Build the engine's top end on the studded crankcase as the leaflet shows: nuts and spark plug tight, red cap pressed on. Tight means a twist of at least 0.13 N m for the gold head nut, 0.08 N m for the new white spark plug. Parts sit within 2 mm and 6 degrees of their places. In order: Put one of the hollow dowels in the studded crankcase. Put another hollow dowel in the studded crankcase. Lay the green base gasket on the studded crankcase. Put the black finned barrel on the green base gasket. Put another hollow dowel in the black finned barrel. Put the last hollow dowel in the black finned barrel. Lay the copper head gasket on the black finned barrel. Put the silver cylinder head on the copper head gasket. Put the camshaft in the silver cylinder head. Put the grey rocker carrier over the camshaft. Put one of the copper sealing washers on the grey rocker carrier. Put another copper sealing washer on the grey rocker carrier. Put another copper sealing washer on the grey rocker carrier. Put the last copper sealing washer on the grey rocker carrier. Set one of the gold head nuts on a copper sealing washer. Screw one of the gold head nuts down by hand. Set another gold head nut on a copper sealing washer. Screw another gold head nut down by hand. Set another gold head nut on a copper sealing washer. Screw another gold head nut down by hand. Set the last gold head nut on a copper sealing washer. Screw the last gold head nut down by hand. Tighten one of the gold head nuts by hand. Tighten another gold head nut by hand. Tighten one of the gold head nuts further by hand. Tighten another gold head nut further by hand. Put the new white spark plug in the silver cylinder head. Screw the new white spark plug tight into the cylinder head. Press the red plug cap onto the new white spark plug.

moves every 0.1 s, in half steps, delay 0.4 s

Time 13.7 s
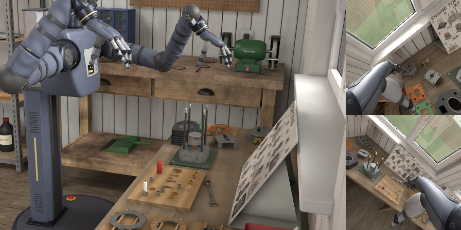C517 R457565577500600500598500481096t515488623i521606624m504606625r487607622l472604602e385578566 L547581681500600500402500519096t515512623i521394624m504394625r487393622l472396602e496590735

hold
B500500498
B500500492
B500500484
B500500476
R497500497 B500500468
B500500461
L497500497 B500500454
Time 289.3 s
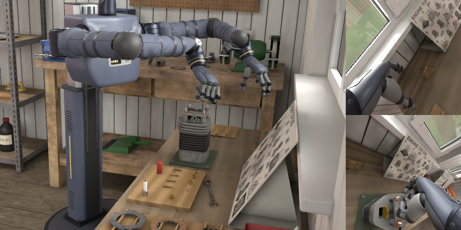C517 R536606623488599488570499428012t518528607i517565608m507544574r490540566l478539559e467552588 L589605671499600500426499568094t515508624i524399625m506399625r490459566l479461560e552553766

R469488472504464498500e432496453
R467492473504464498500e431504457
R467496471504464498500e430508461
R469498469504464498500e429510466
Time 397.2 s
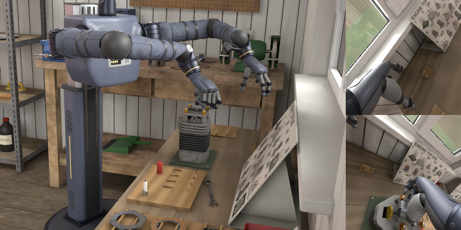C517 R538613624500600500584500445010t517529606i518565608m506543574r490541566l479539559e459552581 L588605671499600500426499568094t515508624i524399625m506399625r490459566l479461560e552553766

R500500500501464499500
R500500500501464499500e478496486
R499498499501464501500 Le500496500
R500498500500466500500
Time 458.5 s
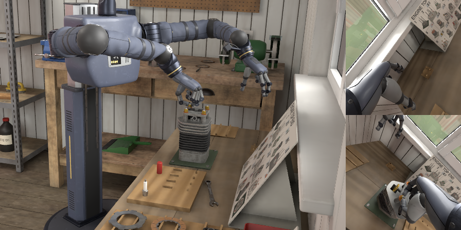C517 R523613628501600500598499482001t516535606i518557608m506545563r490543556l478542551e446547572 L588605671499600500426499568094t515508624i524399625m506399625r490459566l479461560e552553766

hold
hold
hold
Rt503509495i502490494
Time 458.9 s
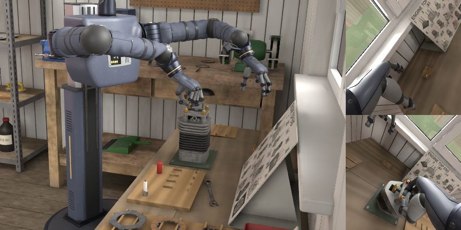C517 R523613628501600500597499475001t516535606i518557608m506545563r490543556l478542551e447547573 L588605671499600500426499568094t515508624i524399625m506399625r490459566l479461560e552553766

Rt500500499i500499500
Rt500498500i500501500
Rt500497500i500503500
Rt500495502i500504500
Rt500495501i499506499m500499503r500499502l500499501
Rt501497500m500499506r501497503l501497503
Rt502499500r500499505l500499504
Rm500500506r500499503l501499503
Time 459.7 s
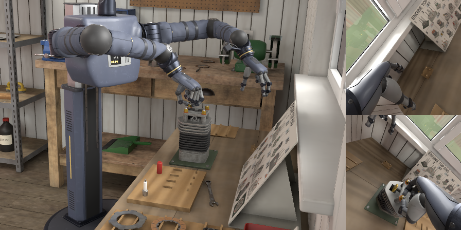C517 R523613628500600500597500475005t515533606i518560608m506545563r490543556l478542551e447547573 L588605671499600500426499568094t515508624i524399625m506399625r490459566l479461560e552553767

Rm500500505r500501505l500501504
Rm500500505r500499505l501499504
Rr500499505l501499504
hold
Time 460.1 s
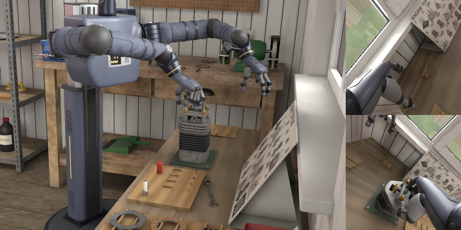C517 R523613628500600500597500475011t517529606i518565607m506544569r490541560l478540554e447547573 L588605671499600500426499568094t515508624i524399625m506399625r490459566l479461560e552553767

Ri500499500
hold
hold
hold
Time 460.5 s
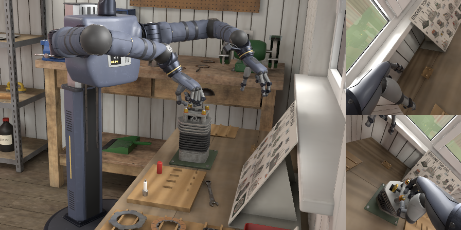C517 R523613628501600500597499475011t517529607i517565607m506544574r490540566l479539559e447547573 L588605671499600500426499568094t515508624i524399625m506399625r490459566l479461560e552553767

R500500500500494500500
R500500500500488500500
R500500500500480500500
R500500500500472500500
R500500500500468500500
R500500500500466500500
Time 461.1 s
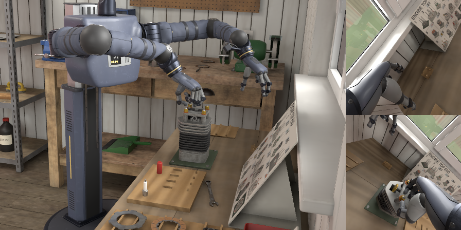C517 R523613628500600500598499480010t517529607i518565607m506544574r490540566l479539559e446547573 L588605671499600500426499568094t515508624i524399625m506399625r490459566l479461560e552553767

R500500500500468500500
R501500499500472500500e488494495
R500500500500478500500
R499500501500484500500
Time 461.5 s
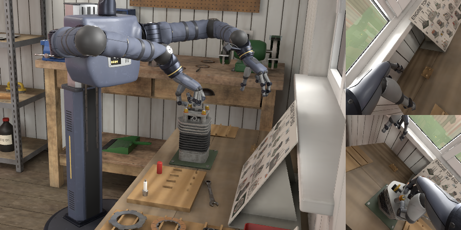C517 R523613628500600500600500503010t517529607i518565607m506544574r490540566l479539559e443548570 L588605671499600500426499568094t515508624i524399625m506399625r490459566l479461560e552553767

R500500500
hold
hold
hold
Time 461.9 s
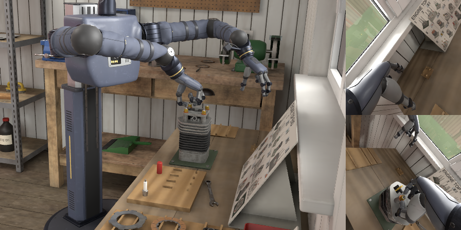C517 R523613628500600499598500521010t517529607i518565607m506544574r490540566l479539559e441547570 L588605671499600500426499568094t515508624i524399625m506399625r490459566l479461560e552553767

Rt500505500i500495501
hold
Ri500495500
Ri501494499
Rt500497499i501494499
Rt501499498i501497498
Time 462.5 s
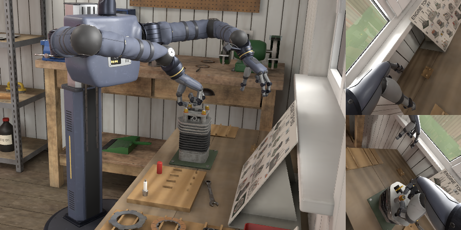C517 R523613628500600499598500521007t517531607i518562608m506544574r490540566l479539559e441547570 L588605671499600500426499568094t515508624i524399625m506399625r490459566l479461560e552553767

Rt501504497i501495496m500500497r500500498l500501498
Rt501508497i502492495r500500497l501500497
Rm500500497l501500497
Rt501508497i502490495m500500497r500500497l501500497
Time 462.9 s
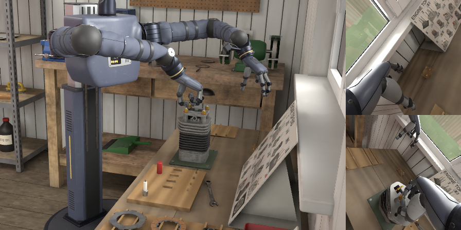C517 R523613628500600499598500521004t517532606i518558609m506544574r490540566l479539559e441547570 L588605671499600500426499568094t515508624i524399625m506399625r490459566l479461560e552553767

Rm500500497r500500497
Rm500500497l500500498
Rm500500497r500500497l500500498
Rm500500497l500501498
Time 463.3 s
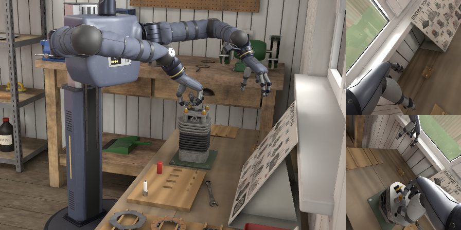C517 R523613628500600499598500521002t518534605i519558608m506544571r490540563l479539556e441547570 L588605671499600500426499568094t515508624i524399625m506399625r490459566l479461560e552553767

hold
Rm500500497r500501498l500501498
hold
hold
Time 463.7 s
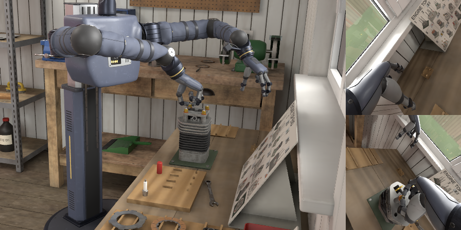C517 R523613628500600499598500521002t518534606i520558608m506544567r490540560l479539554e441547570 L588605671499600500426499568094t515508624i524399625m506399625r490459566l479461560e552553766

Rm500501499r500501499l500501499
hold
hold
Rr499501499l500501500
hold
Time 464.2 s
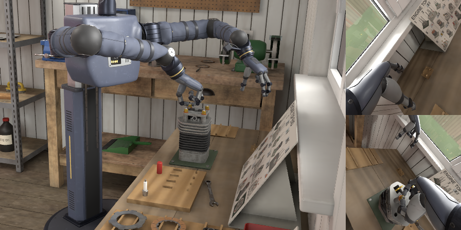C517 R523613628500600499598500521002t518534606i520558608m506545563r490542556l478542551e441547570 L588605671499600500426499568094t515508624i524399625m506399625r490459566l479461560e552553766

hold
Rt501506497i501496497m500500501r500499501l500499501
Rt500498500i500504500m500500502r501499502
Rt499498500i501505500m500500503r501499503l501499502
R499500501t496498500i503503500m500500503r500500503
Rt493500500i507500500l501500502
Rt492501500i508497500m500500502r500500502
Rt494502500i505496500l500500502
Rt499505499i500494499m500500502
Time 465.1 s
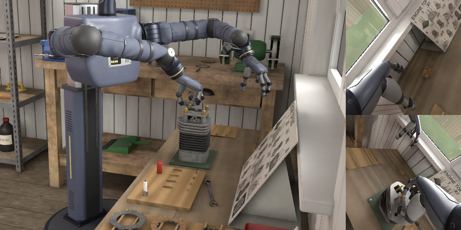C517 R523613628500600500598500521006t518533605i521562608m506545565r491541559l478541552e441547570 L588605671499600500426499568094t515508624i524399625m506399625r490459566l479461560e552553766

Rt505510497i495490496r500500501
Rt507512496i493488495
Rt508508498i495491496
Rr500500501
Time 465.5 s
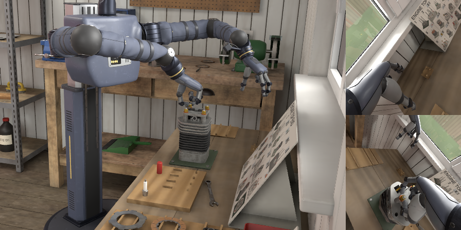C517 R523613628500600499598500521003t509534605i529559608m506545568r491541561l479541555e441547570 L588605671499600500426499568094t515508624i524399625m506399625r490459566l479461560e552553767

Rt508508496i495492494m500500501
Rt508508495i494492494l500499501
hold
Rt509509494
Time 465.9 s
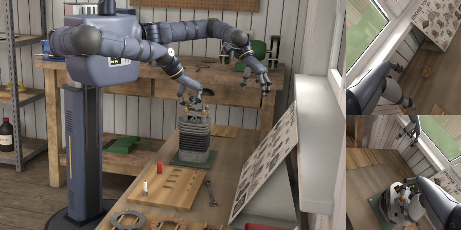C517 R523613628501600499598500521000t511537606i527555608m506545569r491541562l478541555e441547570 L588605671499600500426499568094t515508624i524399625m506399625r490459566l479461560e552553766

Rt509510494
Ri497490494
Rt507511494
Rt504498499i496501499
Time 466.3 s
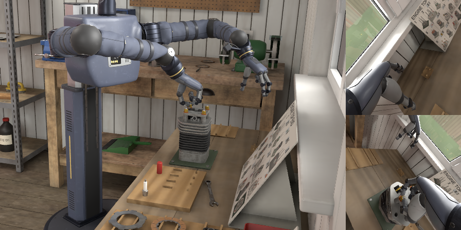C517 R523613628500600499598500521000t513536606i523557609m506545570r491541562l478540556e441547570 L588605671499600500426499568094t515508624i524399625m506399625r490459566l479461560e552553767

Rt503498499i499504499
Rt502497499
Rt498498500i503504500
R500498500t493499500i507501500
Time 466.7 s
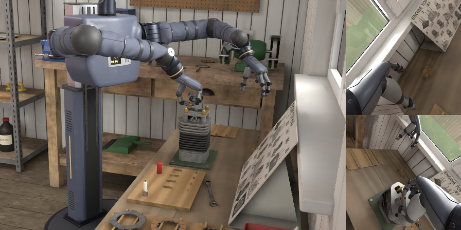C517 R523613629500600500598500522002t518535606i518558610m506545570r491541562l478540556e441547570 L588605671499600500426499568094t515508624i524399625m506399625r490459566l479461560e552553767

Rt490501500i510498499
Rt490502500i508496499
Rt495504500i503494499
Rt502508499i497491498
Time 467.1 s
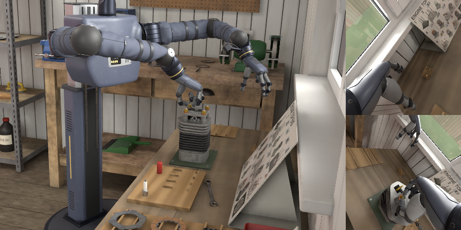C517 R523613628500600500598500521007t519532605i520563609m506545570r491541562l478540556e441547570 L588605671499600500426499568094t515508624i524399625m506399625r490459566l479461560e552553766

Rt507511497i494489496
Rt508509497i494490496
hold
Rt507508496
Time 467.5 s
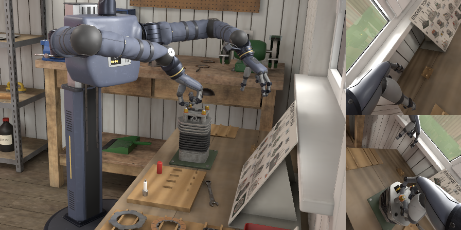C517 R523613628500600499598500521001t509535605i528558608m506545570r491541562l478540556e441547570 L588605671499600500426499568094t515508624i524399625m506399625r490459566l479461560e552553766

Rt507508495i496491494
hold
Rt508508495
Ri495491494
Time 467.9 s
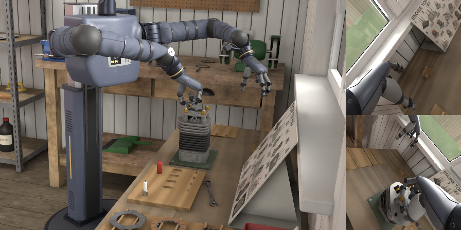C517 R523612628500600499598500521000t512537606i526556609m506545570r491541562l478540556e441547570 L588605671499600500426499568094t515508624i524399625m506399625r490459566l479461560e552553766

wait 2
Rt501499499i497502499
Rt500498499i498504499
Rt500497499i499506499
Rt499498500i502504500
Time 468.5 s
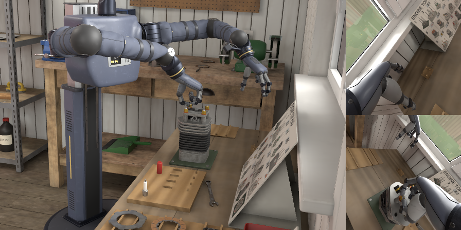C517 R523613628500600500598500521000t515536606i524556609m506545570r491541562l478540556e441547570 L588605671499600500426499568094t515508624i524399625m506399625r490459566l479461560e552553767

Rt497499500i504501500
Rt495500500i505498500
Rt494501500i505497500
Rt496502500i502497500
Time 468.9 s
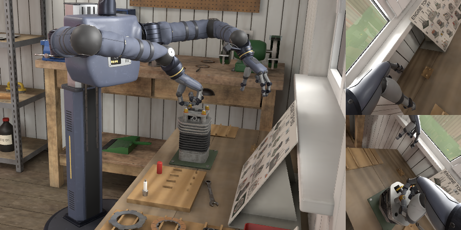C517 R523613628500600500598500521005t515533605i523561608m506545570r491541562l478540556e441547570 L588605671499600500426499568094t515508624i524399625m506399625r490459566l479461560e552553767

Rt501506499i498494499
Rt506510497i494490496
Rt508512496i494489495
Rt508508498
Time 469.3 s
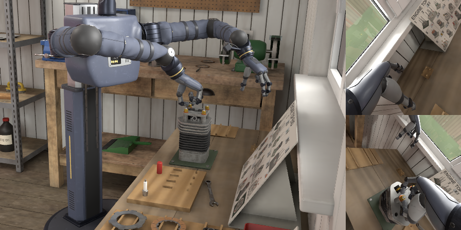C517 R523613628500600499598500521004t509533605i529559608m506545570r491541562l478540556e441547570 L588605671499600500426499568094t515508624i524399625m506399625r490459566l479461560e552553766

Rt508508497
hold
hold
Ri494491494
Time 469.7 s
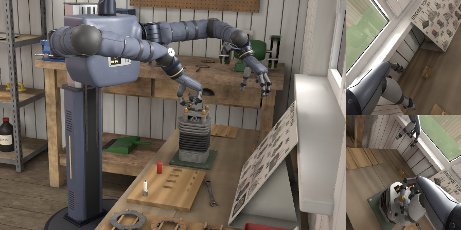C517 R523613628500600499598500521000t511537606i527555608m506545570r491541562l478540556e441547570 L588605671499600500426499568094t515508624i524399625m506399625r490459566l479461560e552553766

Rt506508495
hold
Rt507508495i496491494
hold
Rt499498499i500502500
Ri501505500
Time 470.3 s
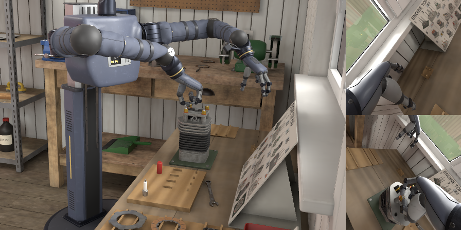C517 R523612628500600500598500521000t513537606i525556608m506545570r491541562l478540556e441547570 L588605671499600500426499568094t515508624i524399625m506399625r490459566l479461560e552553766

Rt497497499
Ri502503500
Rt497499500i502500500
Rt497500501i503499500
Rt498501501i502498500
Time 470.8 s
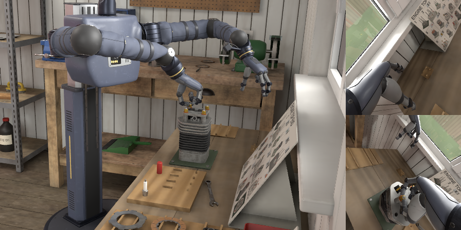C517 R523613628500600499598500521003t512535605i526560608m506545570r491541562l478540556e441547570 L588605671499600500426499568094t515508624i524399625m506399625r490459566l479461560e552553767

Rt501504500i499496499
Rt505508498i495491497
Rt507511496i493488495
Rt508508497
